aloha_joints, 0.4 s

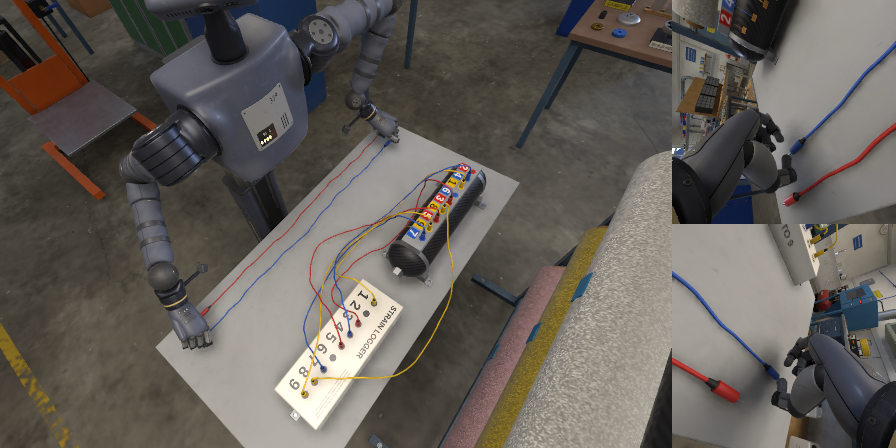R joints -56 4 37 120 36 -29 -40, 160 -484 20, 2 -43 -90, 100 0 2, 10, tips 18 29 106, 18 65 107, 7 43 74, -10 40 66, -21 39 59. L joints 54 90 -148 122 -46 -67 115, 158 476 23, 2 42 -91, -100 1 -2, 11, tips 18 -28 107, 17 -65 108, 6 -43 74, -10 -40 66, -22 -39 59. Torso joints 819. Base. Camera 661 -359 978, -38 37 -85, 78 63 -8
[0.938, 1.567, -2.580, 2.123, -0.811, -1.165, 2.007, 0.11, 0.018, -0.028, 0.107, 0.017, -0.065, 0.108, 0.006, -0.043, 0.074, -0.010, -0.040, 0.066, -0.022, -0.039, 0.059, -0.986, 0.063, 0.643, 2.098, 0.620, -0.506, -0.703, 0.10, 0.018, 0.029, 0.106, 0.018, 0.065, 0.107, 0.007, 0.043, 0.074, -0.010, 0.040, 0.066, -0.021, 0.039, 0.059, 0.819, 0.000, 0.000, 0.000]

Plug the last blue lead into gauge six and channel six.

[0.795, 1.450, -2.497, 2.081, -0.787, -1.255, 2.052, 0.11, 0.017, -0.028, 0.107, 0.017, -0.065, 0.108, 0.006, -0.043, 0.074, -0.010, -0.040, 0.066, -0.021, -0.039, 0.059, -0.965, 0.049, 0.610, 2.051, 0.602, -0.464, -0.722, 0.10, 0.018, 0.029, 0.106, 0.018, 0.065, 0.107, 0.007, 0.043, 0.075, -0.010, 0.040, 0.066, -0.021, 0.039, 0.059, 0.819, 0.000, 0.000, 0.000]
